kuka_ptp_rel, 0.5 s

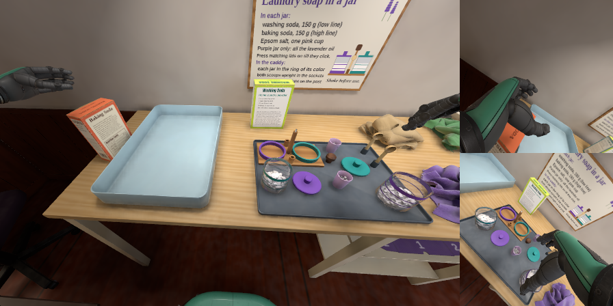R joints 9 67 37 121 83 -97 5, 402 -393 291, -1 0 -100, 97 26 -1, 96, tips 15 -12 123, 21 106 124, 4 106 125, -13 107 122, -28 104 102. L joints 43 49 17 66 87 -59 24, 625 529 316, 57 -77 -28, -82 -57 -10, 76, tips 15 -1 124, 21 -92 125, 4 -92 125, -13 -93 122, -27 -93 108. Torso joints 242. Base. Head 3 37. Camera 143 5 497, 71 4 -70, 5 -100 -1

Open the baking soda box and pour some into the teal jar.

R: PTP_REL {A1 0.18, A2 0.38, A3 -0.41, A4 -0.14, A5 0.11, A6 0.27, A7 0.17}
L: PTP_REL {A1 -26.22, A2 -4.75, A3 14.73, A4 35.30, A5 -42.19, A6 2.46, A7 46.92}
L: GRIP(88.7)
L: SET_thumb({thumb_x 0.0, thumb_y 2.5, thumb_z 0.0})
L: SET_index({index_x 0.0, index_y -3.0, index_z 0.0})
L: SET_middle({middle_x 0.0, middle_y -3.0, middle_z 0.0})
L: SET_ring({ring_x 0.0, ring_y -3.0, ring_z 0.0})
L: SET_little({little_x 0.0, little_y -2.5, little_z -1.0})
